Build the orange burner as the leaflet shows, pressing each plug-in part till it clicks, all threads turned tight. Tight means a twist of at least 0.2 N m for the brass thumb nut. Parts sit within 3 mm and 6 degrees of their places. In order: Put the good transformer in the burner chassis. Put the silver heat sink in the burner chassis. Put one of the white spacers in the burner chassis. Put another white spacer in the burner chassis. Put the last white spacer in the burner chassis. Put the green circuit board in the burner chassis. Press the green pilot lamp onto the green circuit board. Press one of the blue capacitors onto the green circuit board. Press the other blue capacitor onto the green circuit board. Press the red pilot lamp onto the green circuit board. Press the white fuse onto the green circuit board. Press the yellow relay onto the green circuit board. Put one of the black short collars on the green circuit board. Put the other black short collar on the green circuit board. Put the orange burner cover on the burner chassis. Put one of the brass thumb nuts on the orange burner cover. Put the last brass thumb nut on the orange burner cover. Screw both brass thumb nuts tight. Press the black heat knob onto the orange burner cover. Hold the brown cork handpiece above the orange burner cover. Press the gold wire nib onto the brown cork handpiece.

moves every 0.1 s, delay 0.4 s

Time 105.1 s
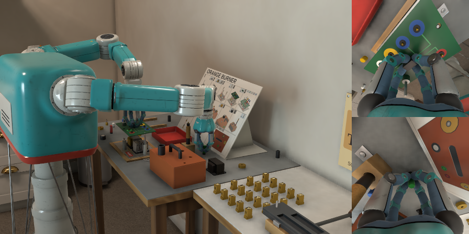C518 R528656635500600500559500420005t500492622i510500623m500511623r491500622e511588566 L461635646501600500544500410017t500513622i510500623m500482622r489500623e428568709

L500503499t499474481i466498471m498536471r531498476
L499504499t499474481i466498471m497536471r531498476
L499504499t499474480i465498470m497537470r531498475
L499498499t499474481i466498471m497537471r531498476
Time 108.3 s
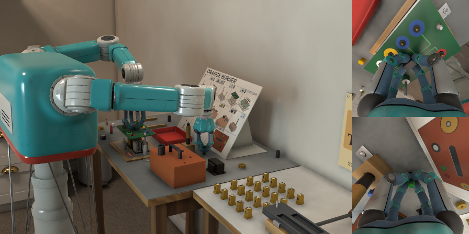C518 R528656635500600500559500420005t500492622i510500622m500511623r491500622e511588566 L461638646502600500544500410017t500513622i510500623m500482622r489500623e428570709

Ri466501470r533501472 L499504499t499474481i466498472m497537470r532498475
Ri466501469r533501472 L499504499t499474481i466498472m497537470r532498475
Ri466501469r533501472 L500504499t499474481i466498472m497537470r532498475
Ri466501469r533501472 L500504500t499474481i466498472m497537470r532497475
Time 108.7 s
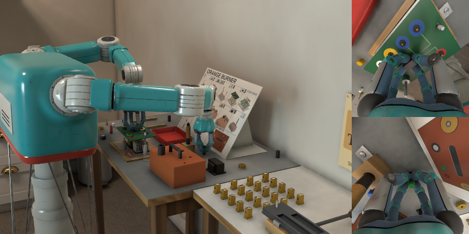C518 R528656635500600500559500420005t500492622i510500622m500511623r491500622e511588566 L461640646502600500544500410017t500513622i510500623m500482622r489500623e429571709

Ri466501469r533501472 L499504500t499474481i466498472m497537470r532497475
Ri466501469r533501472 L499504499t499474481i466498472m497537470r532497475
Ri466501469r533501472 L499504499t499474481i466498472m497537470r532497475
Ri466501469r532501472 L499503499t499474481i466498472m497537470r532497475
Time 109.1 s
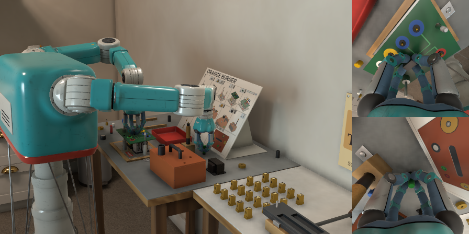C518 R528656635500600500559500420005t500492622i510500622m500511623r491500622e511588566 L461643646501600500544500410017t500513622i510500623m500482622r489500623e429573709

Ri466501469r532502472 L500503499t499474481i466498472m497537470r532497475
Ri466501469m500464467r532502472 L500502500t499474481i466498472m497537470r532497475
Ri466502469r532502472 Lt499474481i466498472m497537470r532497475
Ri466502469r532502472 Lt499474481i466498472m497537470r532497475
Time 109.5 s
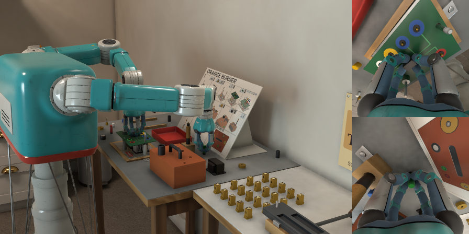C518 R528656635500600500559500420005t500492622i510500622m500511623r491500622e511588566 L461645646501600501544500410017t500513622i510500623m500482622r489500623e429574708

Ri466502469r532502472 L499498499t499474481i466498472m497537470r532497475
R499497500i466502469r532502472 Lt499478485i472498479m498532477r527498481
R499488499i466502469r532502472 Lt500491495i488499493m499514493r511499494
R499476499i466502469r532502472 Lt500501500i501500500m500499500r499500500
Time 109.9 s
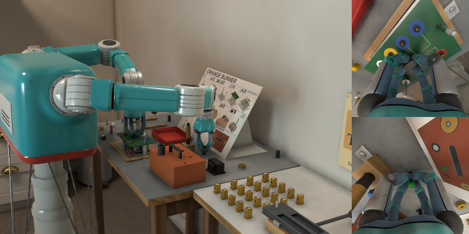C518 R528656635500600500559500420005t500492622i510500622m500511623r491500622e511588566 L461646646501600500544500410017t500513622i510500623m500482622r489500623e429575709

R496461499500501500500i466502469r532502472 Lt500502500i502500500m500498500r498500500
R491450500500502500500i466502469r532502472 L499497499t500503500i502500500m500498500r497500500
R484447500500504500500i466502469r532502472 L499489500t500504500i503500500m500497500r496500500
R477450500500506500500i466502469r532502472 L499478502t500508500i512500499m500492500r489500500
R467458501500508500500i466502469r532502473 L496470513500499500500r491500500
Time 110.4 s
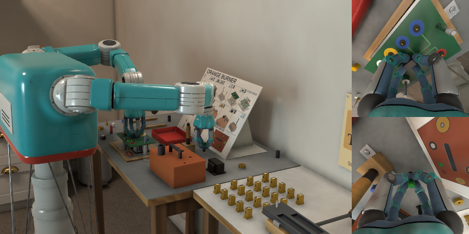C518 R527650635500600500559500419005t500492622i510500622m500511623r491500622e511583565 L461646646501600500544500410021t500515623i512500624m500480623r487500623e429575709

R457467501500510500500i466502469r532502473 L492467525500497500500i509500500m500497500
R450479502499511500500i466502470r532502473 L489473536500496500500m500502500
R447489502500513500500i466502470r532502473 L488483543500496500500
R446499502500514500500i466502470r532502473 L488492547500496501500
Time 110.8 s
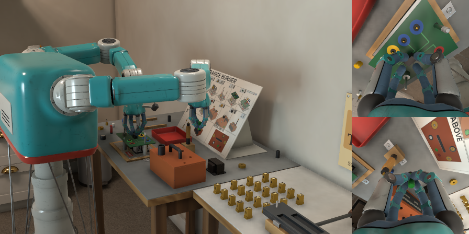C518 R520628635500600501553500415005t500492622i510500622m500511623r491500622e511573563 L461640647502600500544500410031t500520623i517500623m500476623r481500623e427570711

R446505503500513501500i466502470r532502473 L487497548500496501500
R446512502500513501500i466502470r532502473 L487501548500496500500
R447516502500513500500i466502470r532502473 L487504547501496500500
R449519502500513500500i466502470r532502473 L487506546501496501500e465499522
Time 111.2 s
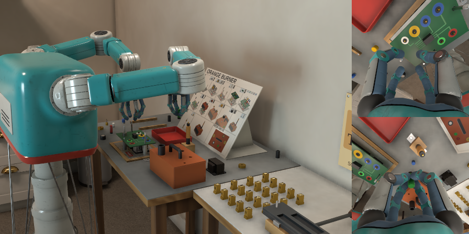C518 R498620636501600501537500407005t500492622i510500622m500511623r491500622e510569565 L456630664502600500549499413035t500523623i524500623m500475623r477500623e414566725

R452521502500513501500i466502470r532502473 L488508546500496501500
R458522502500511501500i466502469r532502473 L488509546500496500500
R466521502500509500500i466502469r532502473e491509524 L488511546500496500500
R478518501500506500500t500523484i466502469r532502473 L488512546500496500500
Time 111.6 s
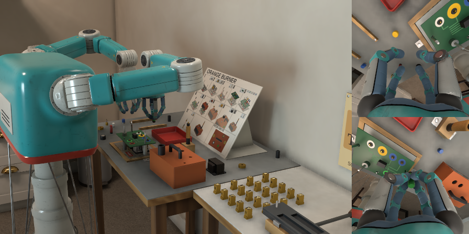C518 R474626637501600500519500402005t500492622i510500622m500511623r491500622e508571575 L450631685501600500555500416034t500523623i524500623m500476623r477500623e398566737

R489514500i466502470r532502473 L488513545500496500500
R496508499i466502469r532502473 L488515544500496500500
Rt500523483i466502469m500464466r532502473 L488517543500496500500
Ri466502469r532502473 L490517537500496500500e482504504
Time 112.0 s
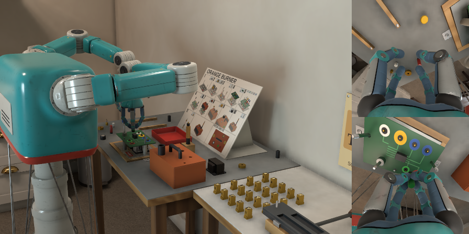C518 R457636638501600500504500400005t500492622i510500622m500511623r491500622e505576585 L445636706500600500560500420034t500523623i524500623m500476623r477500623e383569744

R500498500i466502469r532502473 L492517530501497500500
Ri466502469r532502473 L495516518
Ri466502469r532502473 L498514507
Ri466502469r532502473 L500507501
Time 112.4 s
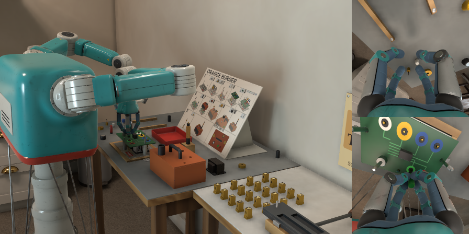C518 R456640638500600500503500400005t500492622i510500622m500510623r491500622e505577585 L439644725500600499565499424034t500523623i524500623m500476623r477500623e372571746

Ri466502469r532502473 L500501499500500500500
Ri466502469r532502473
Ri466502469r532502473
Ri466502469r532502473 L499499500t500498501i496500500m500503501r504500500
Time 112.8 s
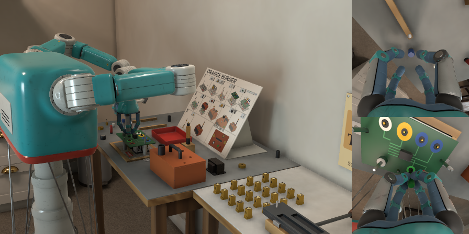C518 R456640638500600500503500400005t500492622i510500622m500510623r491500622e505577585 L438651732500600500566500425034t500523623i524500623m500476623r477500623e371574747

R499501500500500499500i466502469r532502473 L500506499t500496501i495500500m500504501r506500500
R499503500500500498500i466502469r532502473 L500513497i495500500m500505500
R499504500i466502469r532502473 L499514497t500495500i494500500m500506500r506500500
R499504499i466502469r532502473 L499510499t500494500i494500500m500506500r506500500
R499504499i466502469r532502473 L500504500t500494500i494500500m500506500r506500500
